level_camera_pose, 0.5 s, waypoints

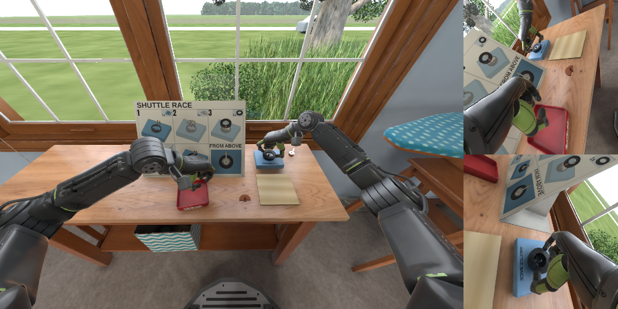R 167 465 503, -1 100 2, -88 -2 48, 32, tips 16 15 108, 16 79 109, 6 45 63, -10 43 56, -22 42 51. L -98 426 315, 1 100 0, -69 1 -72, 7, tips 17 -31 107, 18 -63 108, 6 -44 74, -10 -40 66, -21 -39 60. Base. Camera 507, 0 68 74, 100 0 0
R542616376499600502412498548032t500500500i500500500m500500500r500500500l500500500 L476606329501600500431501428007t500500500i500500500m500500500r500500500l500500500 B500500500

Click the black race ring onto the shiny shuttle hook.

R542617376498600501412498548017t500509498i501491498m500499501 L476606329500600500432500427006
